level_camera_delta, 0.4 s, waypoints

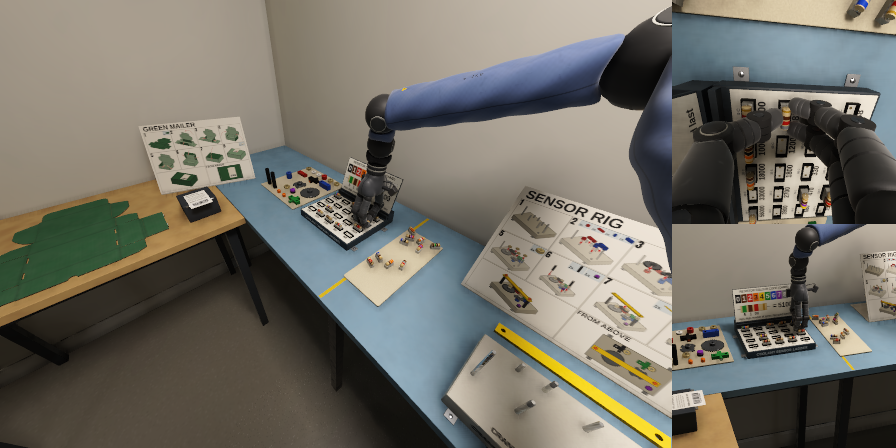R 110 488 643, -7 100 -5, -75 -9 -65, 3, tips 0 -12 174, 15 14 177, -15 14 177. Camera 541, 0 62 78, 100 0 0

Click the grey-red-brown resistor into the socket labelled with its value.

R499500501500500500497t500521490i500481493m500482493
